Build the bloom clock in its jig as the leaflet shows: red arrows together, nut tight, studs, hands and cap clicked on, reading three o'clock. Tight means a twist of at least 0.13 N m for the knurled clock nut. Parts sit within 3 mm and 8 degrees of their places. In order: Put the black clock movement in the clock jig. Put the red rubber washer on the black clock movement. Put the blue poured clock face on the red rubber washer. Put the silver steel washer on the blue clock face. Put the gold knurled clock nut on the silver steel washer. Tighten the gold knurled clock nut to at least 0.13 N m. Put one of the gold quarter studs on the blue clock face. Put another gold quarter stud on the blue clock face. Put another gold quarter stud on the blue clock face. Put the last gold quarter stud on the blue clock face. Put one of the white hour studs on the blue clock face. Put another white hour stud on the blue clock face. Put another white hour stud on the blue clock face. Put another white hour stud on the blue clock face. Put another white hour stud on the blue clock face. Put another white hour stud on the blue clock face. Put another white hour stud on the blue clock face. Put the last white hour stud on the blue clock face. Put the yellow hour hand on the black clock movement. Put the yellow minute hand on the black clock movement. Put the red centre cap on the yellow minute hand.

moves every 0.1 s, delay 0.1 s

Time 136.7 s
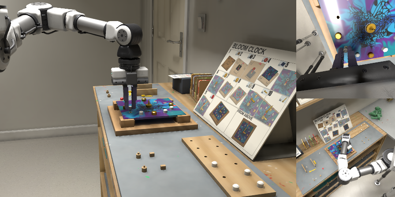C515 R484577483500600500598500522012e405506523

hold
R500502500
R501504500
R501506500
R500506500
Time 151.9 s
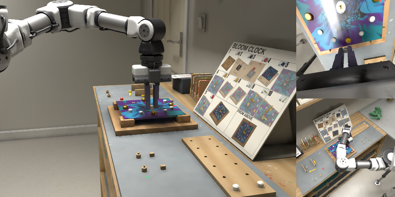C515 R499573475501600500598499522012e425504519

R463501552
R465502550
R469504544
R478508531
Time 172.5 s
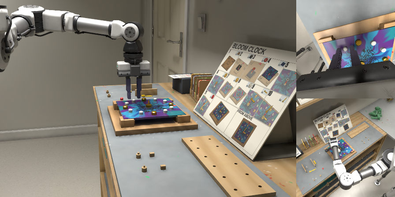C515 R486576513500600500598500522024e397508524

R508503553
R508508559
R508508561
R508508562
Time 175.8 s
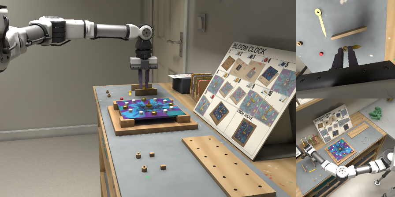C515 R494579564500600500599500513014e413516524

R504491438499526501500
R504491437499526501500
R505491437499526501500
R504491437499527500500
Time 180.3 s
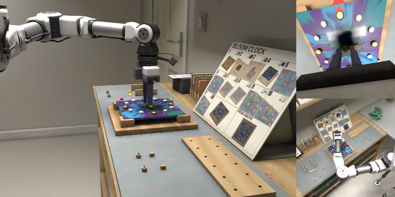C515 R499577496500600500529500404025e413513524

hold
R500497500
R500491500500500500508
R498486508500497500500
R495485521500492500500
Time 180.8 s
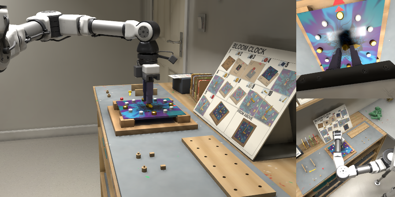C515 R499575497500600500529500404025e413512524

R492491539500485500500
R489500554500478500500
R486506563500474500500
R485508567500473500500
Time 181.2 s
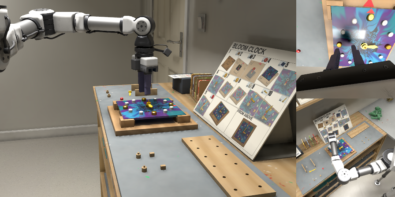C515 R495572514500600500552500414033e406510524

R485508568500473500500
R485508568500472500500
R485508568501472500500
R485508568501473500500
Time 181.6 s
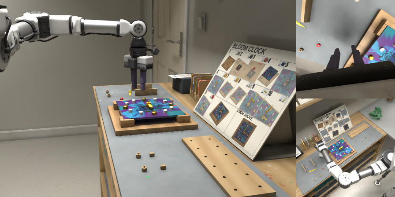C515 R489575543500600499581499441033e400513525

R486507568501473500500
R486508568500472500500
R487507565501473500500
R488507561501476500500
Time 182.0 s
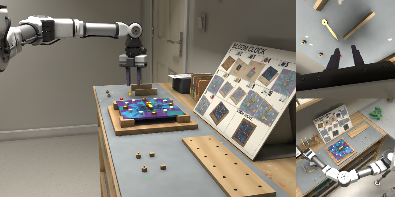C515 R482579571500600499597500478033e404516525

R490505550501480500500
R493504537501485500500
R497502521501492500500
R500501508501497500500
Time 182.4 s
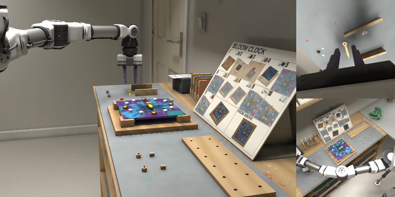C515 R478581590500600499600500504033e416520524

hold
R501500500
R501500500500500500493
R500506498
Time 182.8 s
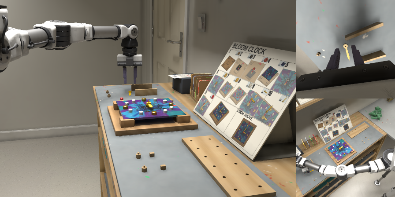C515 R478581591500600500600500505033e418520523

R500516496
R499523496
R500523498
R500516499
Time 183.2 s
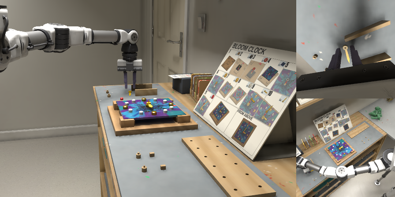C515 R478588590500600500600500505026e417523524

R500508500501500500474
hold
R500500500
hold
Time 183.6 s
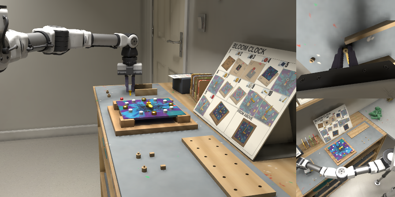C515 R478591590500600501600500505014e416525524

R500500500
R500496500
R500491500
R500481498
R501471495500499500500
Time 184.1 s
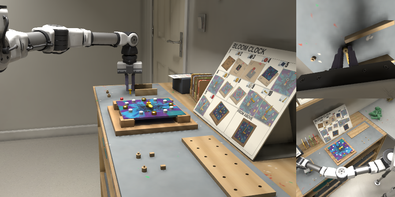C515 R478588589500600501600500505014e416524524

R504471483499493500500
R508480465499485500500
R511489449500480500500
R513492440500476500500
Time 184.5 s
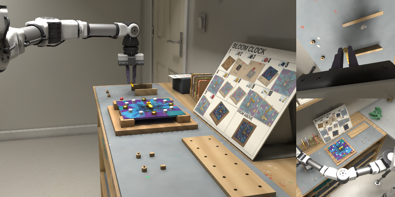C515 R480578580500600501598500519014e410518525

R514493437499474500500
R515493436498474500500
R515493436499474500500
R515492435499474500500
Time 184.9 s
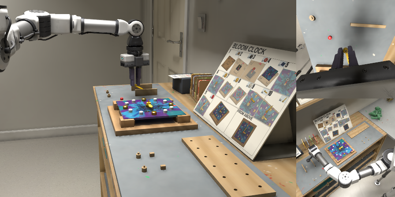C515 R486575554500600501585500553014e401512525

R515492435499473500500
R515492435499473499500
R515493435500474499500
R515494435499474500500
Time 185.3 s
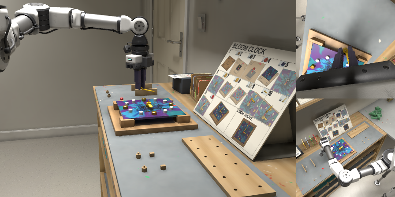C515 R492572527500600501559499581014e401506524

R515496439499475500500
R514498444499477500500
R510500456500482500500
R507502470500487500500
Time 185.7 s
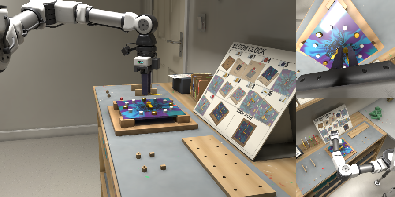C515 R498570502500600500529500596014e409500522

R504503485499493500500
hold
R500500499
hold
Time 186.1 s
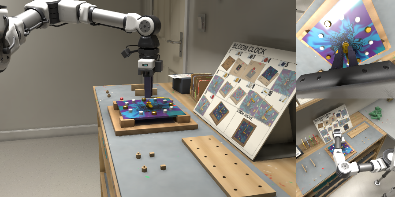C515 R499571497500600500520500598014e413499521

hold
R500501501504500499500
R500503501509500498500
R500504500509500497500
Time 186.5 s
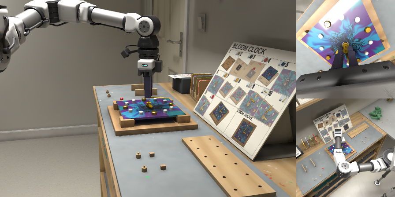C515 R499571497501600504520496598014e413499521

R500505500
R500506501
R500506500
R501504500500494500500
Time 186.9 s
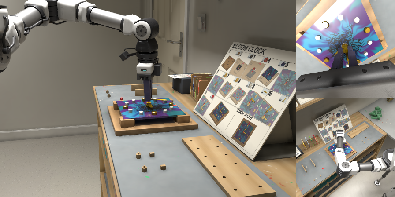C515 R499574497503600509520490597014e414497520

R500502500500487500500
R500501500500483500500
R500501500500482500500
R500501500500481500500
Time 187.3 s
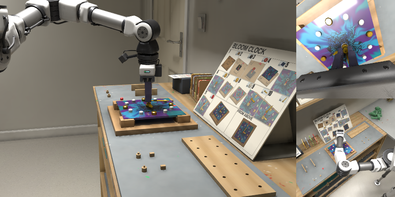C515 R499574497501600510502490599014e415497520

R500501500500481500500
R500502500500487500500
R500504500500494500500
R500506500
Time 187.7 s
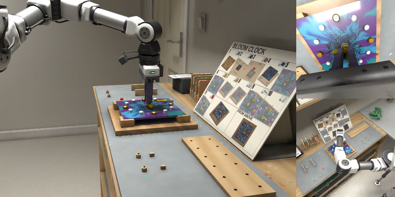C515 R499575497499600510480490597014e417496519

R500506500
hold
R500500500
hold
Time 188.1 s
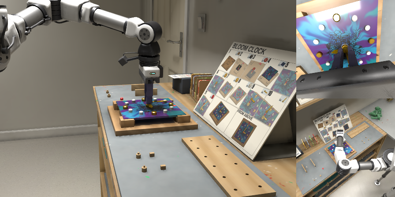C515 R499576497499599510479490597014e417496519

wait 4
R500500500500500500514
R500500500500500500511
hold
hold
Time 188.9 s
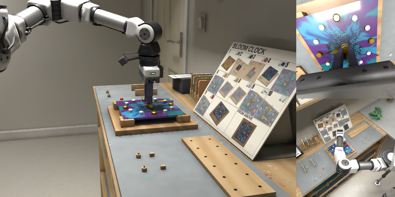C515 R499576497499600510480490597014e417496519

hold
hold
R500499500
R500494500e499502501
R499489503500500500506e496503502
